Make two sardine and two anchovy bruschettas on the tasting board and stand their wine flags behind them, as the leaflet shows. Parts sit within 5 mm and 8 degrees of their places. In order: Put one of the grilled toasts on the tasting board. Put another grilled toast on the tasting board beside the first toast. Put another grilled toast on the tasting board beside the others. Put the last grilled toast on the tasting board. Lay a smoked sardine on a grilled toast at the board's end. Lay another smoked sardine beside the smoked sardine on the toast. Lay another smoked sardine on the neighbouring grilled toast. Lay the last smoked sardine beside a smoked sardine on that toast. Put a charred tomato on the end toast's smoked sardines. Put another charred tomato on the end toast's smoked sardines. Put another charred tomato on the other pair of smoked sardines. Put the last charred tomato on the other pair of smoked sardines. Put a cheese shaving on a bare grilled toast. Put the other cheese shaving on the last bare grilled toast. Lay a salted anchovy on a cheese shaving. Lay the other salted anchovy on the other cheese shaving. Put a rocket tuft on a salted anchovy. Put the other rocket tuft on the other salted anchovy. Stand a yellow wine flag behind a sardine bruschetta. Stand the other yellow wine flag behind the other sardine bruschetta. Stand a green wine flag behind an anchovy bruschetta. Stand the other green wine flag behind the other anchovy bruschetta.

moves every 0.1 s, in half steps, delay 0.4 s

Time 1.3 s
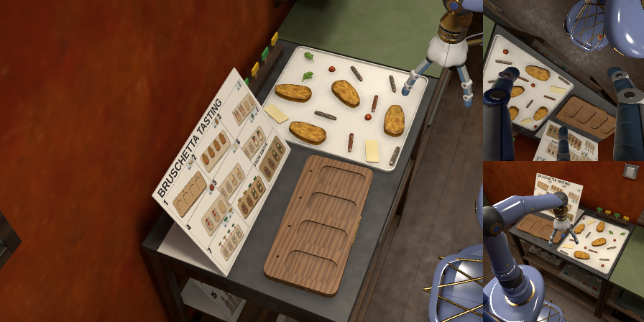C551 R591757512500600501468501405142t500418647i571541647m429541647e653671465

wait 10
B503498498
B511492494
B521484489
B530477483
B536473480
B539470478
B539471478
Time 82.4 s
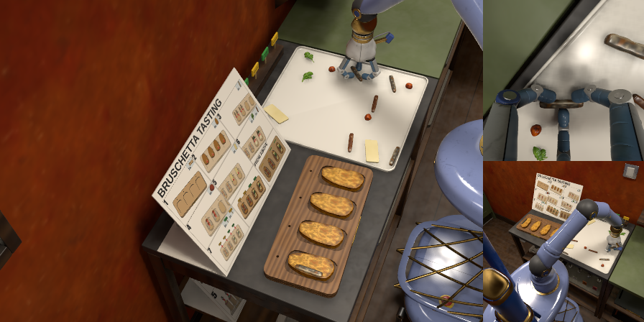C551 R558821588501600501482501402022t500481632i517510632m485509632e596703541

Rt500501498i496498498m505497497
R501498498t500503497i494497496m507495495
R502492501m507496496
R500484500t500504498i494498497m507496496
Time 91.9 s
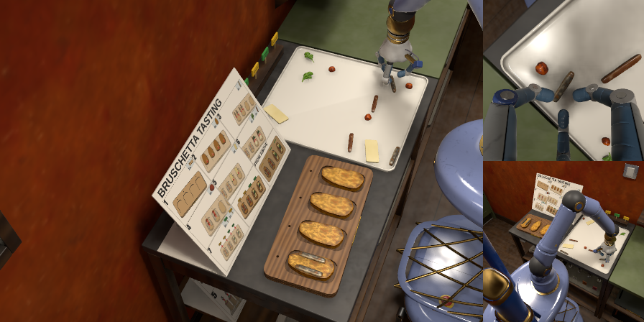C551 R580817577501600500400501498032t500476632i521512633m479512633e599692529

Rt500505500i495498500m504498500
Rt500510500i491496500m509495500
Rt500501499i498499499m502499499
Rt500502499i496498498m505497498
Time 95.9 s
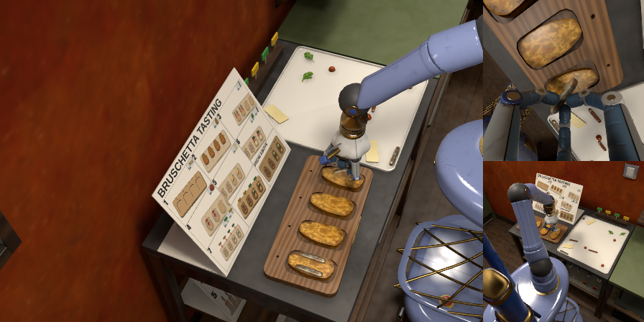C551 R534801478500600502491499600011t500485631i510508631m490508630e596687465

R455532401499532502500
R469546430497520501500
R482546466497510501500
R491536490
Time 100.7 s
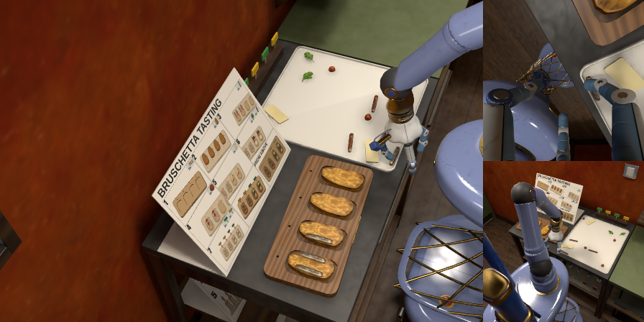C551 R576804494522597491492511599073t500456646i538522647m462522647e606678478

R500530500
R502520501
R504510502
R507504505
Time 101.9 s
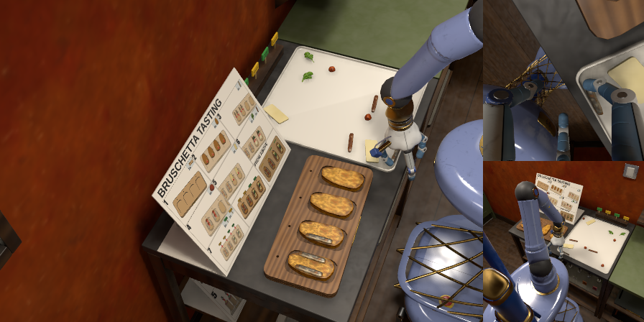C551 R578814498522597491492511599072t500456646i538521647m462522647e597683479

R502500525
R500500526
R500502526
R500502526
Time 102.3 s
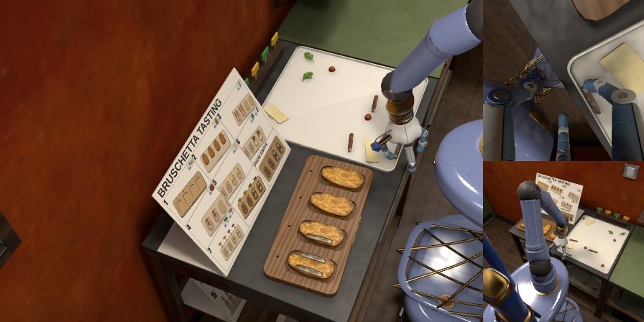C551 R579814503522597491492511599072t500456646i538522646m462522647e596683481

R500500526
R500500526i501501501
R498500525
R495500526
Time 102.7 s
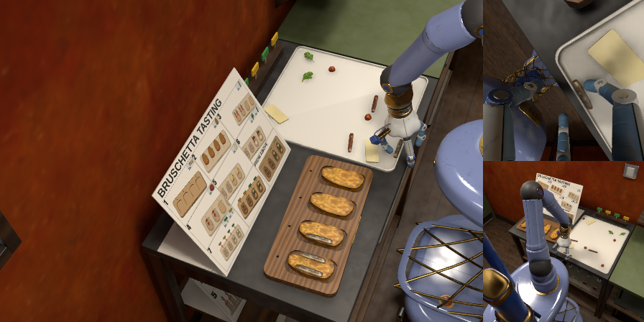C551 R579814509522597491492511599072t500456646i537522646m462522647e595683484

R495502526
R498502525i502501500
R496500524
R496500524
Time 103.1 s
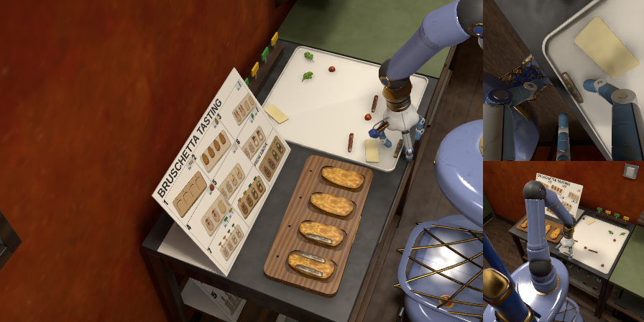C551 R578814514522597491492511599072t500456646i537522647m462522647e593684486

R495500526
R496502524i502502501
R497502516
hold
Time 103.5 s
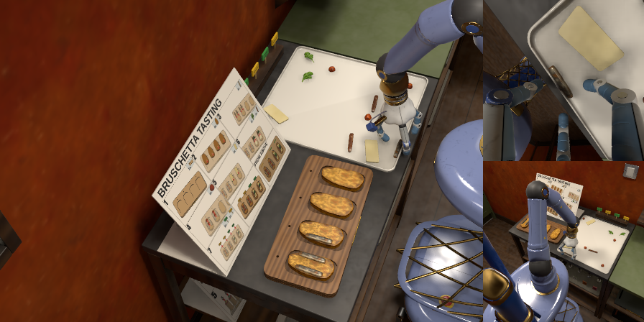C551 R578814520522597491492511599072t500456646i538522646m462522647e591685488

hold
Ri502504500
R501498498500498500500t500497500i505506500m498501499
R501486498497492501500t500492500i511509500m493504500
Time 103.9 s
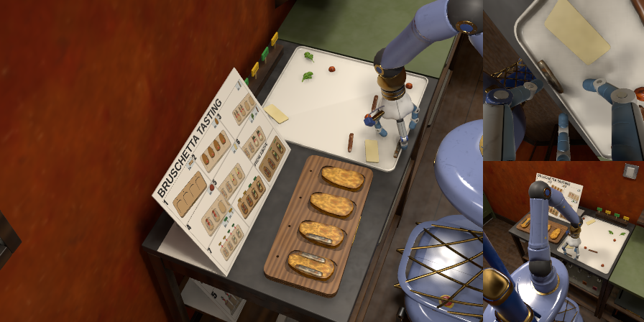C551 R577814522522597491492511599072t500456646i538521647m462522647e590686490

R500472496497482503500t500492500i512508500m493504500
R503470488494460508500i505502500
R508478477490436513500i500498500
R513488469489418515500i498497500
R513496464491412516500i498498500
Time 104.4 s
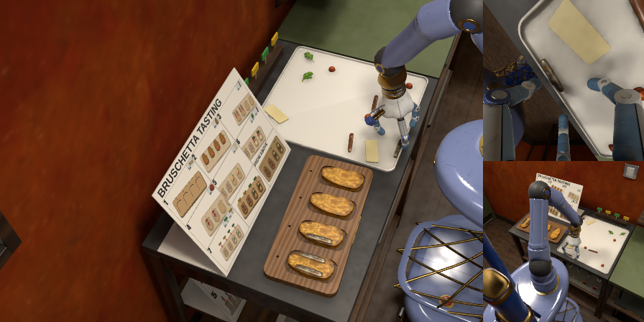C551 R577811522521597491486512598088t500449647i547528647m457525647e593684490

R512502466494418515500
R511508470495428513500
R508516482496448509500
R503520493498470506500
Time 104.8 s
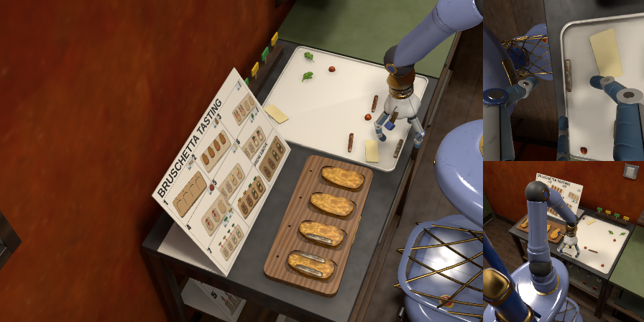C551 R579808515514599495430513570090t500447647i547527647m455526647e604678491

R501524498499486502500
R500522500
R500518500
R500514500
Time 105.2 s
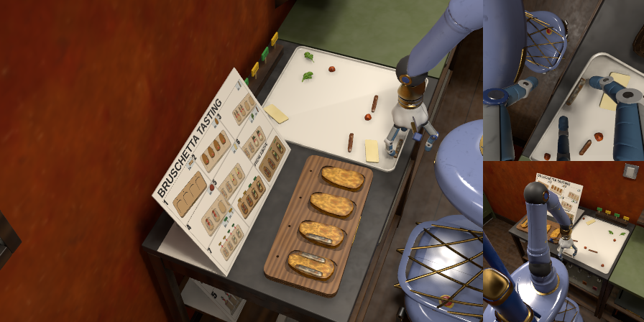C551 R580812512509599497410510542090t500447647i546526647m455526647e606677492

R500508500
R500504500
hold
hold
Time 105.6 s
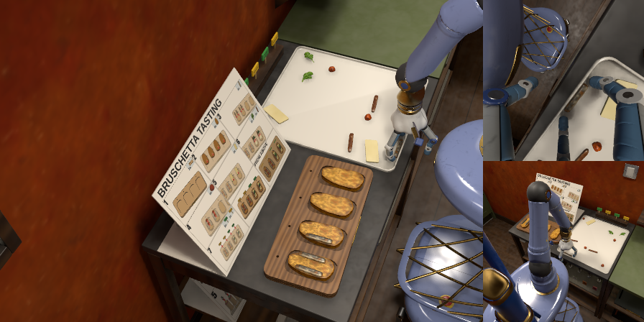C551 R580816512510599497410510542090t500447647i546526647m455526647e602679493

R500502500t500505500i495498500m504498500
R498502499
Rt500505500m504498500
R501502498498500499500t500505500i495498500m504498500
Ri496498500m504498500
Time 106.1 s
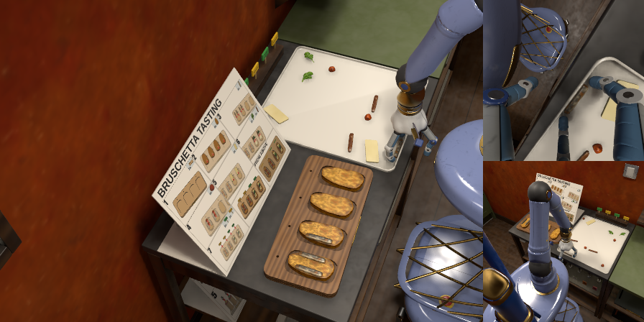C551 R580816512509600497410510542088t500448647i546526646m455526647e602679494

Ri496497500
R500502500t500503500i497498500m504497500
Rt500505499i494497499m507496499
Ri494497499m507496499
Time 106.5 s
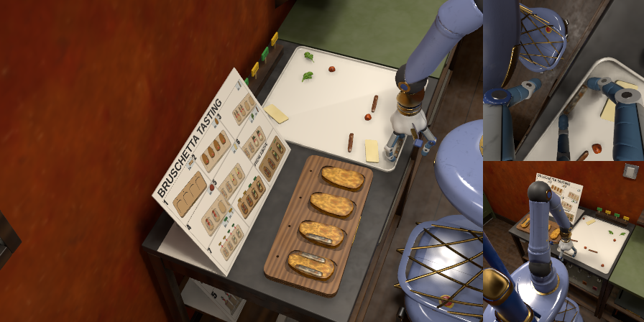C551 R580816512509600496410510542079t500454647i541524646m458524647e602679494

Rt500498500i499500500m502499500
R495500502t500497500m502499500
R490500509
R485500520m503500500
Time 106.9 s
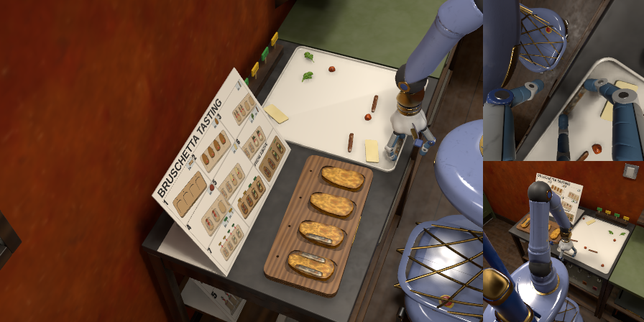C551 R580816512509600496410510541071t500459646i538522646m461522646e601679494

R486500529m503500500e485508505
R492500534
R500500535i498500500m503500500
R504500536
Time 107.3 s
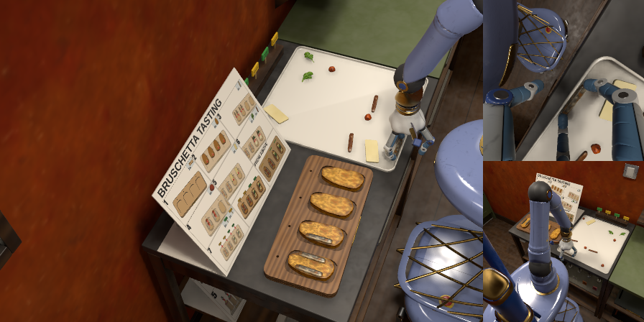C551 R578816514509599496410510542072t500457646i539522646m461521646e600680495

R506502533i497500500
R502500520
R501500509i496500499m502501500
hold
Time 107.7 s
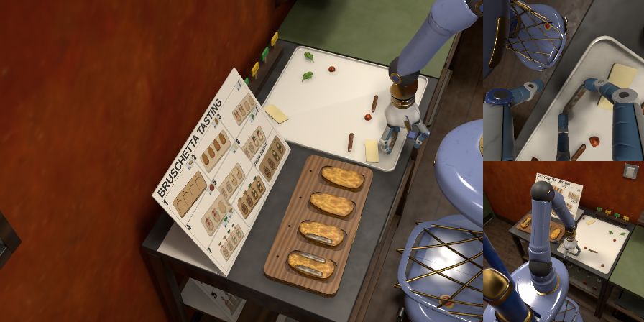C551 R578816520509599496410510542072t500457646i539522646m462521646e599681497

Ri495499499
hold
hold
hold
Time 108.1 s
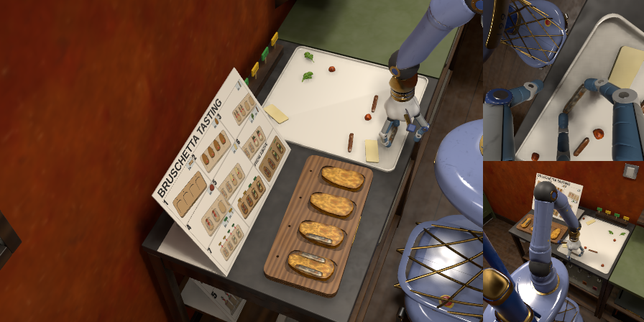C551 R578816524509599496410510542072t500457646i539522646m462522646e598681499

Rt500494501i500503501m498504500
Ri502503501m496504500
Ri502503501m496504501
Ri502503501m496503501
Ri503503501
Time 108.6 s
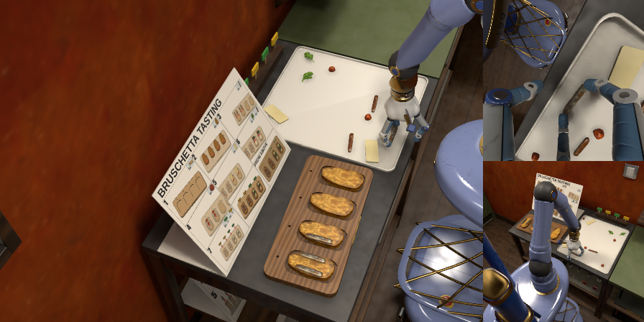C551 R578816524509599496410510542074t500455646i539522646m462522646e598681498

Ri503502500m497502500
Ri503502500m497501500
Ri504501500
R500496500
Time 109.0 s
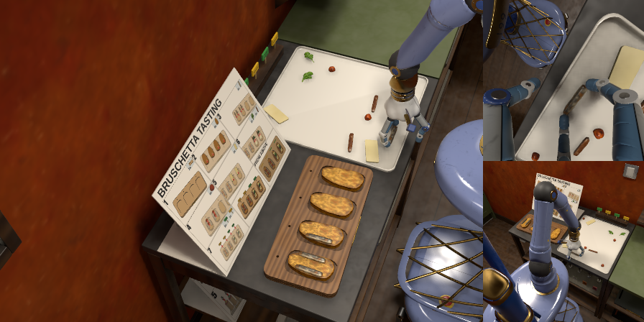C551 R578816524509599496410510542082t500451647i541525647m458526647e598681498

R500486500m498500500
R497476503i501499500m500499500
R491470507i499499500
R489476506m501499500
Rm501499500
hold
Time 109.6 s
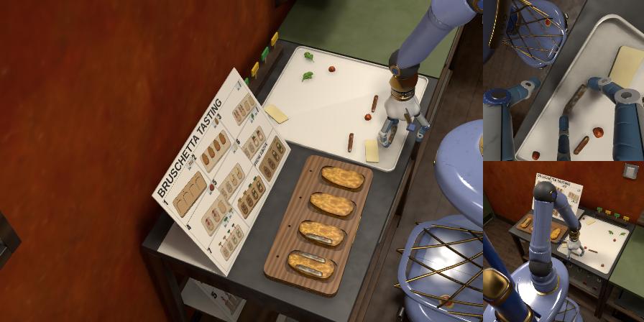C551 R578814524509599496410510542085t500451647i544526647m456526647e601680498

hold
hold
R497502503501500503500t500503500i498499500m502499500
R494506504503500503500t500508496i493496497m507496497
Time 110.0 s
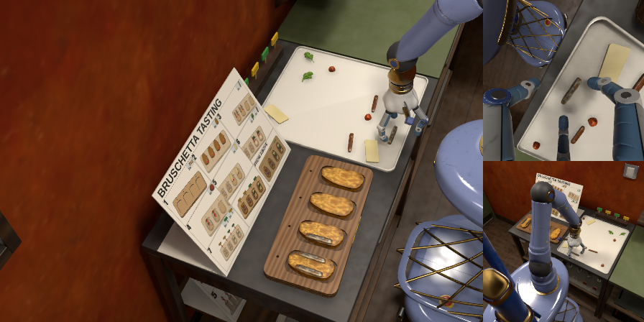C551 R576810525509599496410510542084t500451647i543525647m457525647e603679497

R491508505504500506500t500512491i490494492m510494492
R491508505504500506500t500512489i490494490m510494490
R493506506502500505500t500512490i489494489m511494489
R496506505502500505500t500509494i490494493m510494493
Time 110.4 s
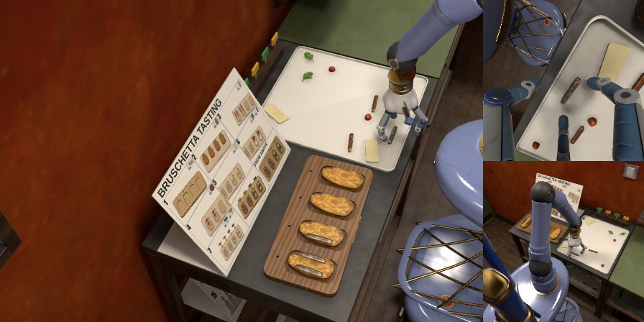C551 R576811525508600497410509542078t500455646i541524646m459524646e602679497

R494508504502500505500i491495496m509495496
R494508504502500505500i498499499m502499499
R496506505t500502500i497498500m503498500
R497506503501498503500t500498502i498499499m502499499
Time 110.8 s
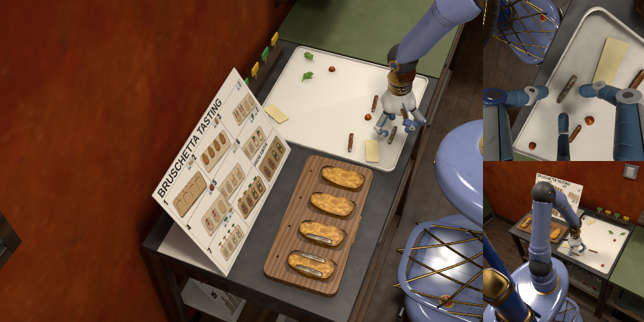C551 R574812526504600499409504542045t500470633i527515634m473515634e602680498

R497508503501500503500t500496502i494497498m505497498
R497508503501500503500t500503499i499499499m501499499
R499506502t500507497i497498499m503498499
R499508502t500509496i496497498m505497498
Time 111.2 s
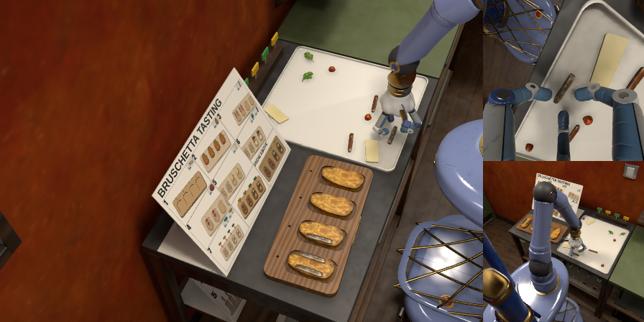C551 R573814527502600500409502541037t500473633i522513633m478513633e601680499

R500512500t500507497i494497497m506497497
R498514499t500499501i503502501m498502501
R500514500
R500512500m495503503
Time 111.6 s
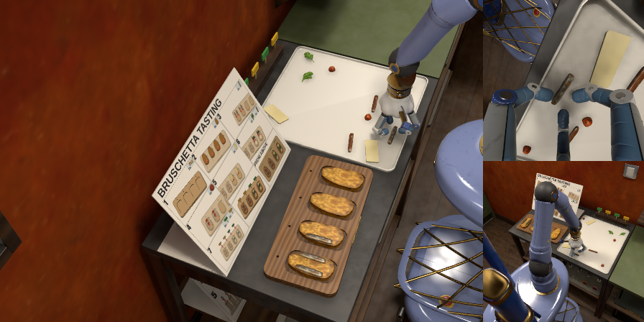C551 R573816528501600501409500541025t500478631i517510631m483510631e599681500

R500510500i502501501
R500506500
R494504504
R489504506
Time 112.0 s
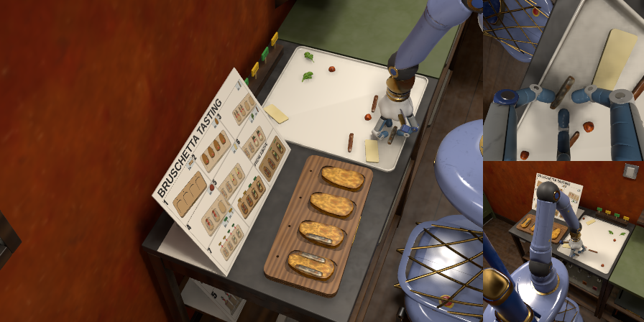C551 R572819528501600501409500541031t500477632i520512632m480512632e597683501

R489506506
R491506505
R495506502
R498502499501500503500
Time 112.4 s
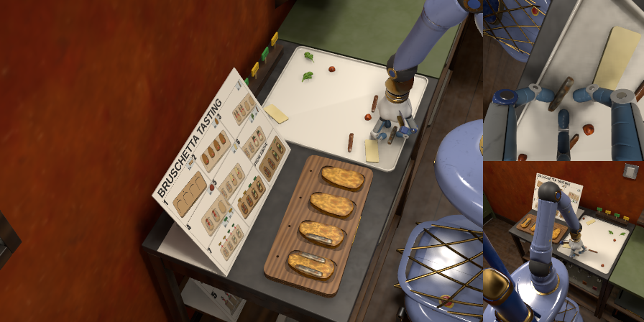C551 R571820528501600500409501541032t500476633i521512632m479512633e595684502

hold
R500502500
Rt500503501i498499501m502499501
Rt500505501i493496501m507496501
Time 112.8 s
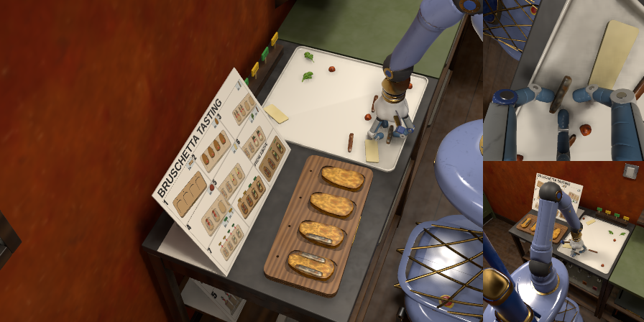C551 R570821529500600501409500541032t500477632i521512632m479512632e594684503

Ri492495500m504498500
Rt500504500i496498500m504498500
Rt500503500i497498500m504498500
Rt500503500
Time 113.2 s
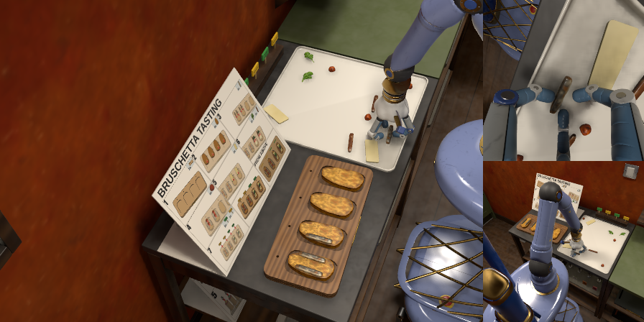C551 R570820529500600501409500541023t500480633i517510633m483510633e595684503

Rt500499500i498499499m501499499
Rt500501498i495498497m503498497
Rt500503497i493496495m506496495
R501496498i495497497
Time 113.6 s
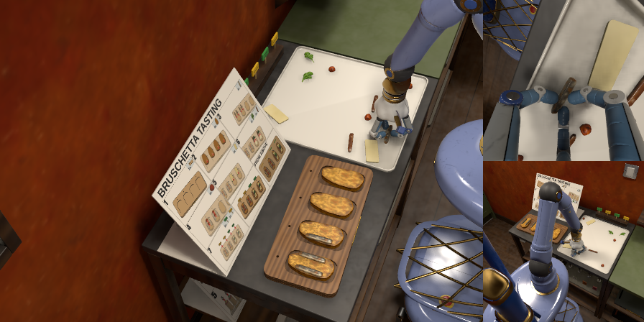C551 R570820529500600501409500541017t500483632i513507632m486509633e595684503

R501488498t500505498i497497498m504496498
R500480500i497497498m503497499
R500474500i496496498
R500474500m503497498
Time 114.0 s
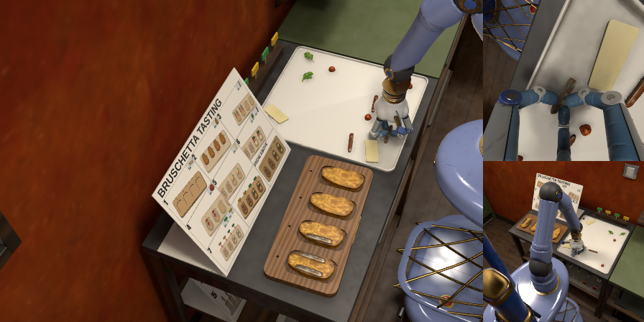C551 R570820529500600501409500541011t500483631i509507630m490507629e595684503

R500476500
R499486502
hold
R500500500
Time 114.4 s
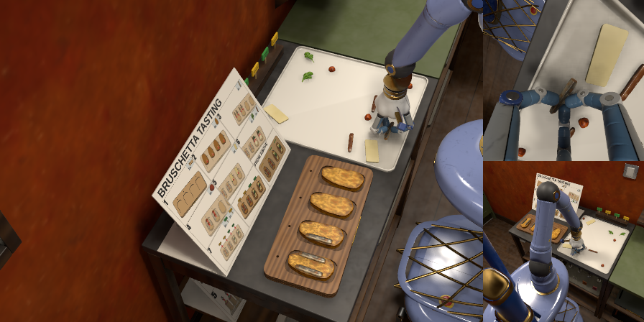C551 R570816528500600501409499541009t500484631i507507631m491507630e599681500

hold
R500496500
R497480497500498500500
R494462489500494500500
R479448467500482500500
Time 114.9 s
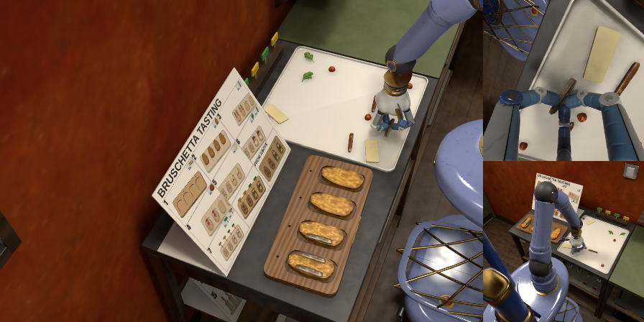C551 R570814529500600501409500541009t500484631i507507631m491507630e600681499

R462446441500468500500
R444460416501454498500
R435478401501444498500
R432492395498438499500
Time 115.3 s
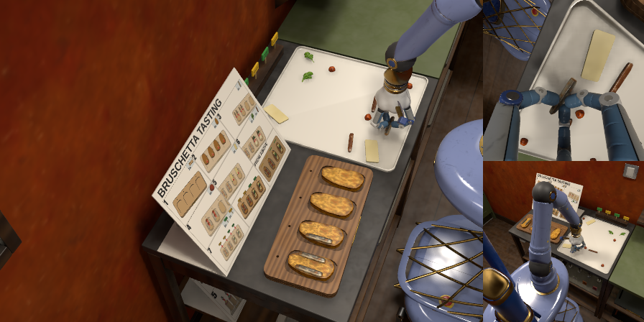C551 R568807526499600501407499536009t500485631i507507631m491507630e606677496

R432498395498434499500
R433500396498432499500e467516466
R432500395497432501500
R433500396497430501500
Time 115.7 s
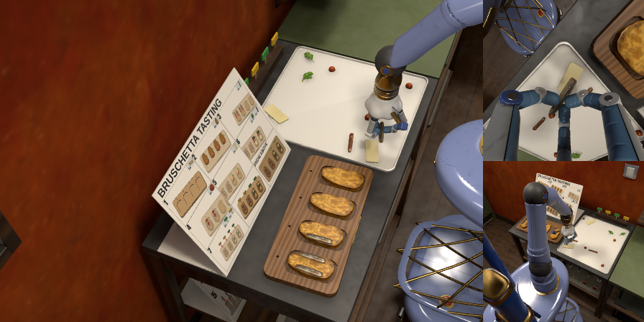C551 R557801509500600502400500504009t500485630i507507631m491507630e606677489

R433500398499430502500
R433500396499434502500
R432502393497436501500
R430508392497440501500
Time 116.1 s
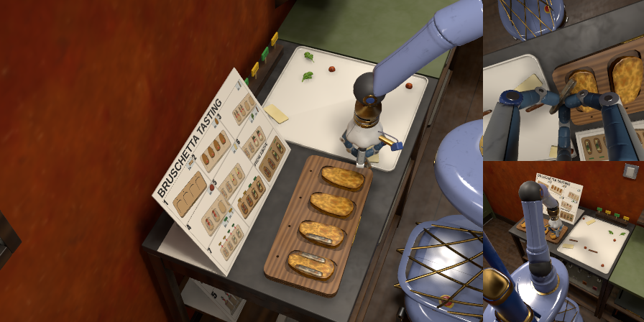C551 R542801487500600501410501456009t500485630i507507631m491507630e599681482

R434516400499448502500
R447534419499462502500
R462546445499476502500
R479544472
